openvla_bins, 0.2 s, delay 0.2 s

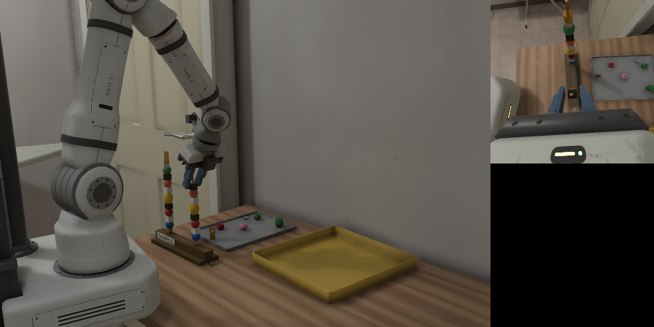R -139 49 1468, -31 76 58, 75 -18 63, 28. Base. Camera 614, -3 -97 -24

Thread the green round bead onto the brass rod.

138 127 117 128 128 128 65 128 128 128
